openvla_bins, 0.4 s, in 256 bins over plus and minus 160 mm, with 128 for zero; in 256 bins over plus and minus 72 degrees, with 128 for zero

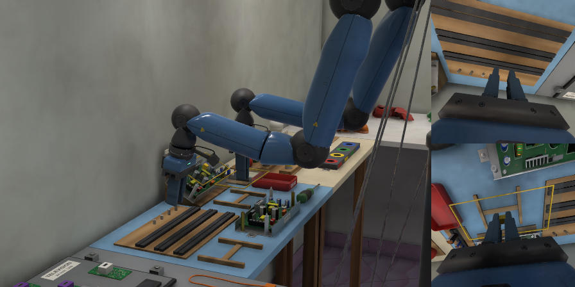R 81 92 1936, 0 97 24, -45 22 -87, 13. L -107 146 1700, -15 94 31, -43 22 -88, 20. Base. Camera 650, -1 -97 -24

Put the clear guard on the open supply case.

152 135 74 128 127 127 1 128 128 128 128 128 128 56 128 128 128
